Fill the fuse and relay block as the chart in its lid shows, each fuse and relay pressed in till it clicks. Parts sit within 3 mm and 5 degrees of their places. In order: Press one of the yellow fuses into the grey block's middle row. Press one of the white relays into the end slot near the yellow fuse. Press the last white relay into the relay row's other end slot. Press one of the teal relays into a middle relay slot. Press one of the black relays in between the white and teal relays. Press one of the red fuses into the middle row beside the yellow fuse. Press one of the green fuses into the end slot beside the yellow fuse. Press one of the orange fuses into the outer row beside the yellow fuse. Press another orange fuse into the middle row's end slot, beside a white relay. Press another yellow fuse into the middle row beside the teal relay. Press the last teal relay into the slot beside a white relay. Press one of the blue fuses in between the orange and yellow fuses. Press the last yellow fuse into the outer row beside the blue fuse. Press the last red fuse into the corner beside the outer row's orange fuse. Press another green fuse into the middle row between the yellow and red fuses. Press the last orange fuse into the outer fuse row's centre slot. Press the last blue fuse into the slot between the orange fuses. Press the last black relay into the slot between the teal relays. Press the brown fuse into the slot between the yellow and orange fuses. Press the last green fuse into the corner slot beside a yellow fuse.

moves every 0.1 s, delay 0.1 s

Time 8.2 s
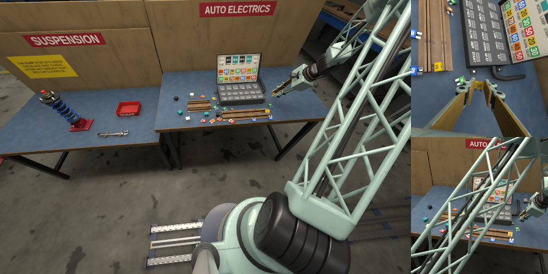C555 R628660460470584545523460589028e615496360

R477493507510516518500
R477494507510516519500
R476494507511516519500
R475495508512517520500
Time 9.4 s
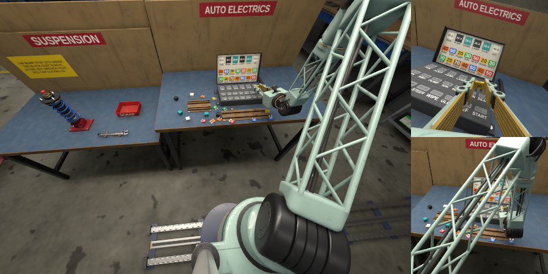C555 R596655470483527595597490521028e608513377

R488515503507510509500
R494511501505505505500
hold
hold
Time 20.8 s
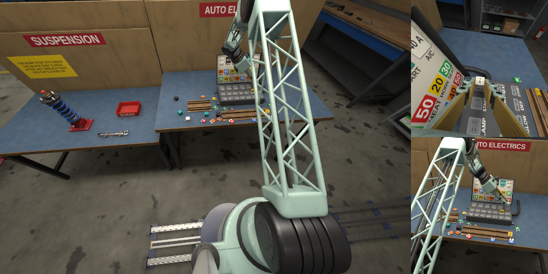C555 R596657495568573506509500400026e543524396

R500502500
R500505500
R500506500
R500505500
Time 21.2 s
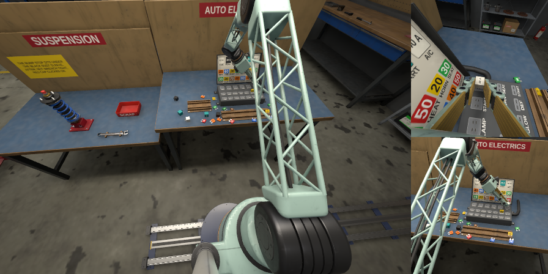C555 R596658495568573506509500400026e543525396

R500505500
R500506500
R500506500
hold
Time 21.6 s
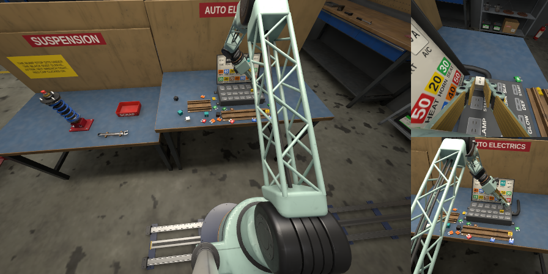C555 R596660495568573506508500400026e543526397

hold
R500506500500500502500
R501509500500500503500
R501516500500500504500
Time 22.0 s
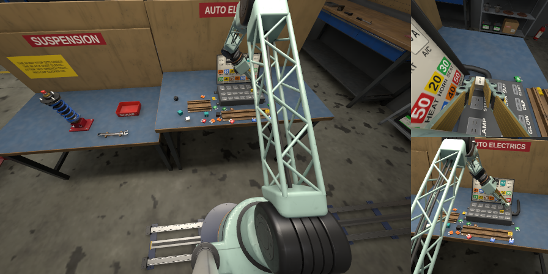C555 R596660495568573506508500400026e543526397

R501521500500500504500
R501522500499500504500
hold
R500509500500500501500
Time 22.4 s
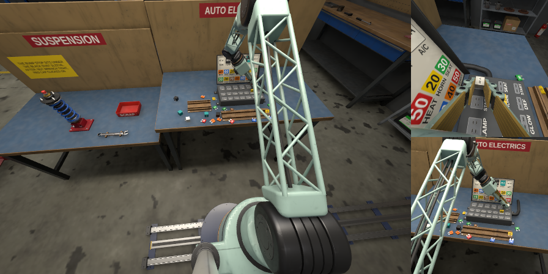C555 R596662496567574506508500400026e543527398

R500502500500499499500
R500500500
hold
hold
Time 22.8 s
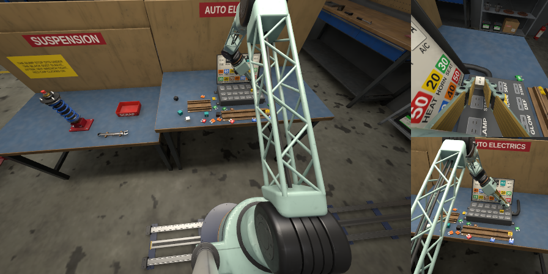C555 R596662495568573506509500400026e543527397

R500500500500500500510
R500500500500500500508
hold
hold
hold
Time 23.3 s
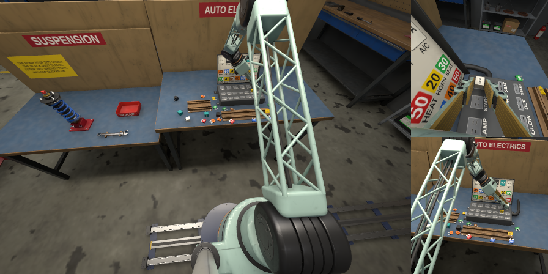C555 R596662495568573506509500400035e543527398

hold
R499497500
R497492500
R494484498500500501500
R492476496500500502500
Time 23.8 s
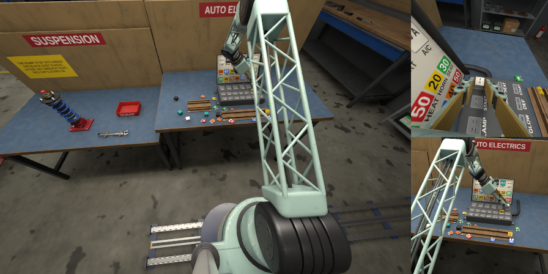C555 R595660495568573506509500400035e543526397

R485471491499500505500
R472470482496500510500
R460474474494499515503
R453480469492498518500
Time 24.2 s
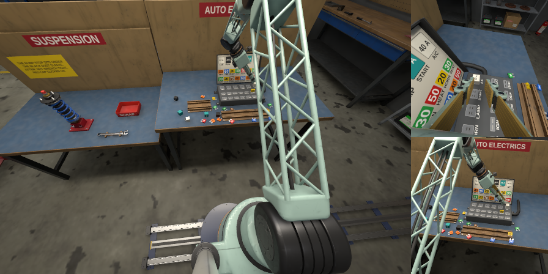C555 R587648490560579505510499400035e541515391

R450488466491498521500
R448495465490498523500
R447498464490498524500
R447501464490497524500
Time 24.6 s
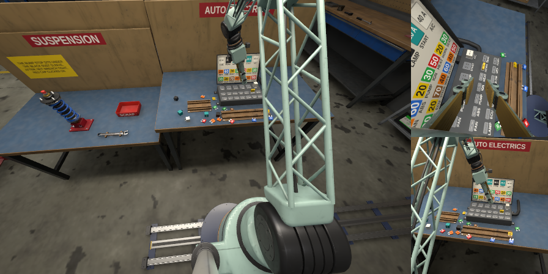C555 R565643476536593498516492402038e540499381

R447503464491497525500
R447504465492497525500
R448505465492498525500
R447508464493498525500
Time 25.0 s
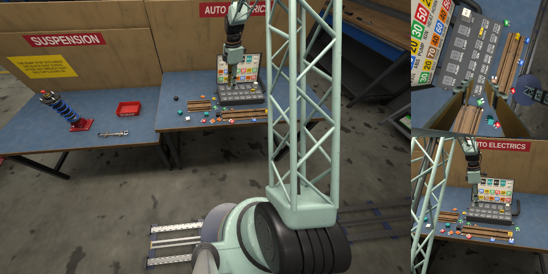C555 R542644461507599490525489404038e542491374

R448509465494499525500
R447509465494499525500
R448511465495500525500
R448513465495501524500
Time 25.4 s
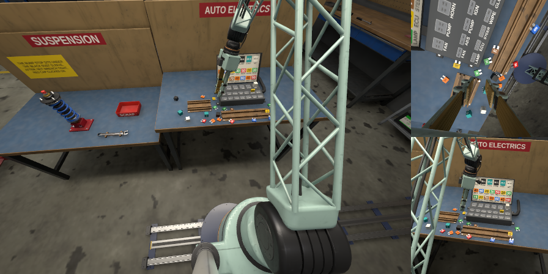C555 R520648446476596484531491405038e544489372

R449513465496502523500
R448514466497502522500
R449515466497503520500
R450517466497504519500
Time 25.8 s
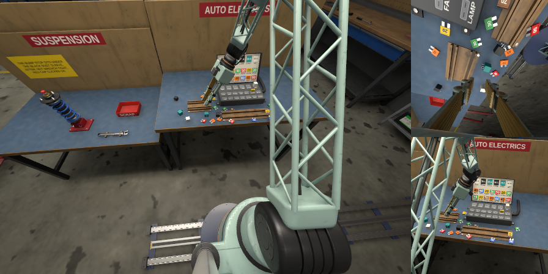C555 R498654432449584481530497405038e544490373

R452520468498504517500
R456521470498504514500
R464521475498503510500
R475521482498503507500
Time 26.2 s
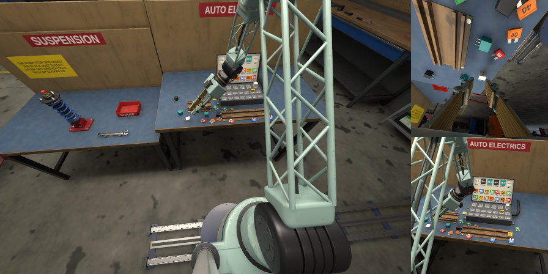C555 R478662419433572483525500403038e540495378

R486516490498502505500
R494508496
hold
hold
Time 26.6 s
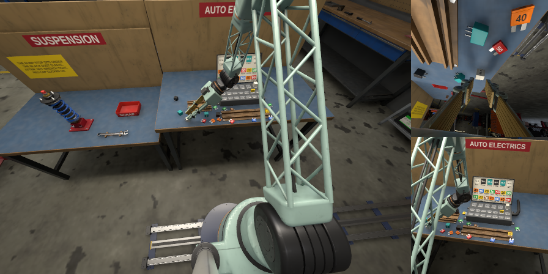C555 R473667415429568483523500403038e537501382

hold
R499510500500502500500
R499518501500504500500
R499520500
R500515500
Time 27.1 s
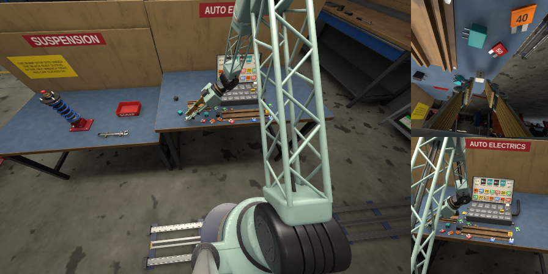C555 R472671415428568485520500402038e537504383

R500509500
hold
hold
R500500500500500500479
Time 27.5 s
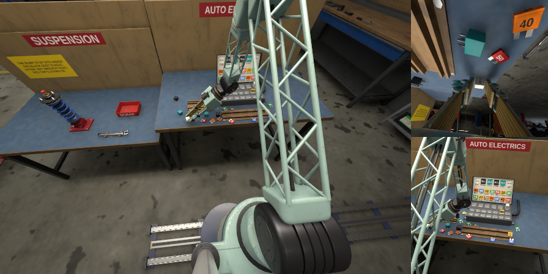C555 R472675415428568486520500402038e537507386

hold
hold
hold
hold
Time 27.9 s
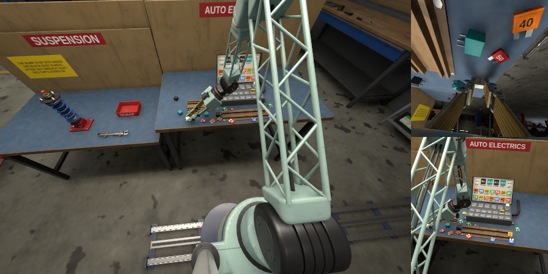C555 R472675415428568486520500402027e537507386

hold
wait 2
R500496500
R501492501501500499500
R505487507501500496500
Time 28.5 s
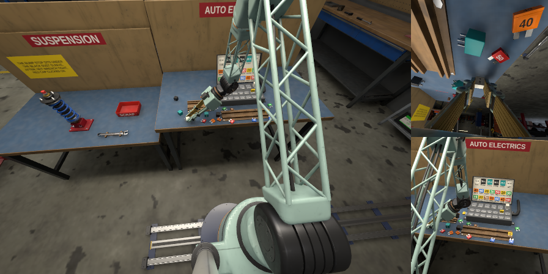C555 R472675415428568486520500402026e537507386

R510483514501500491500
R517481523500500486500
R522481530501500481500
R526483535502500478500
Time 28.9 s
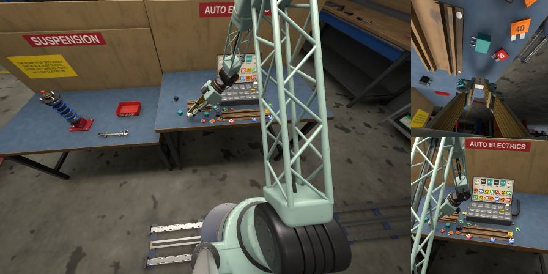C555 R477668421436575486519499402026e536499380

R526485536503501477500
R526487536504501477500
R526488536504501477500
R525489536504501477500
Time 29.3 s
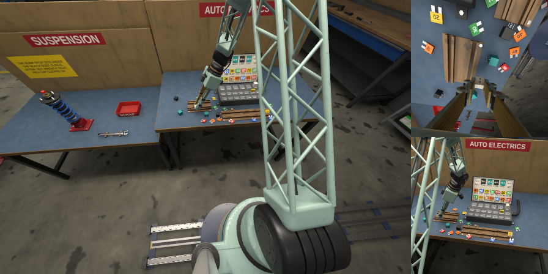C555 R488662435460591488518495402026e532491373

R526490537504501476500
R527490538505501475500
R528491538505501475500
R528492539505501474500
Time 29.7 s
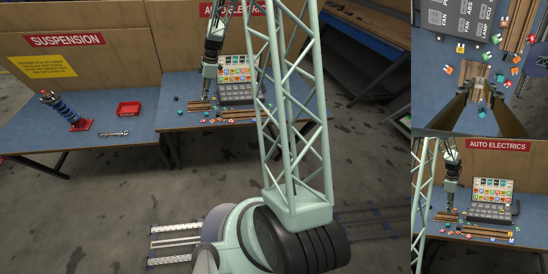C555 R499657450490599492515493401026e524492373

R528493539506501474500
R528494539506501474500
R529495539506500474500
R529497539506500474500
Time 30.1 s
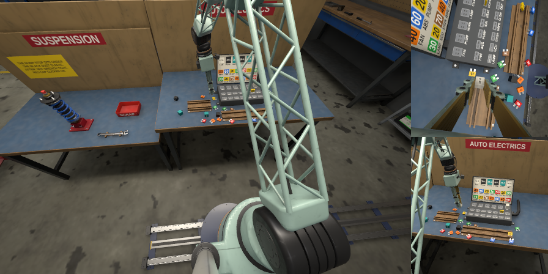C555 R511653466523597497511494401026e516500378

R528499539507500475500
R526502537507500476500
R524507533506499477500
R518512525505499482500
